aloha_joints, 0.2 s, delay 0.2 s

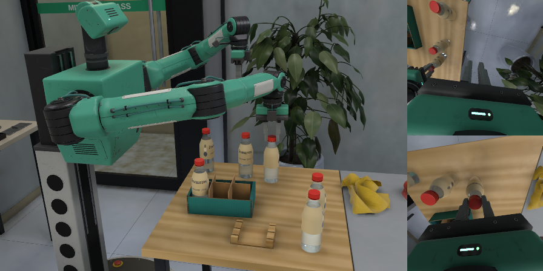R joints 98 -10 -98 60 -80 86 -25, 616 177 954, 1 -1 -100, 100 6 1, 30. L joints 100 70 -71 114 106 -114 49, 465 384 1120, 0 0 -100, -2 100 0, 15. Torso joints 577. Base. Camera 724 -1222 1493, -23 91 -35, 97 24 -4
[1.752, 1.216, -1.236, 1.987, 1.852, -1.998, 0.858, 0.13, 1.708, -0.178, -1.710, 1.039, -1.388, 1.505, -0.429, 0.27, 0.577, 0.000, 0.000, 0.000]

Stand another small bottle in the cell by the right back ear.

[1.753, 1.216, -1.236, 1.988, 1.852, -1.998, 0.860, 0.13, 1.785, -0.071, -1.663, 1.191, -1.349, 1.557, -0.380, 0.22, 0.578, 0.000, 0.000, 0.000]
